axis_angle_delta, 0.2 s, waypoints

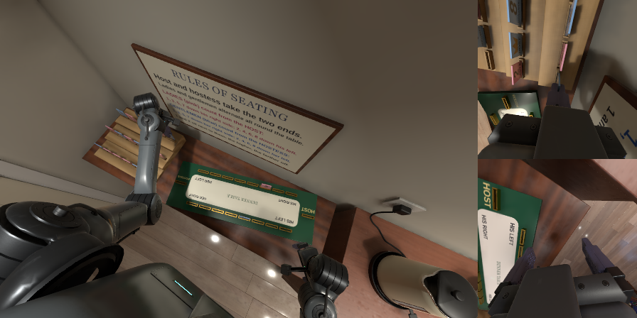R 252 -203 935, 0 0 -100, -69 -73 0, 94. L 385 538 925, 0 0 -100, 100 10 0, 2. Base. Camera 207 31 1672, 31 20 -93, 55 -84 0

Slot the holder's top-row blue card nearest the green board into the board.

right position: 0.0 0.0 0.0
left position: 0.0 -2.7 0.8; rotation: 0.00 0.00 1.00 1.0; gripper: 0.0
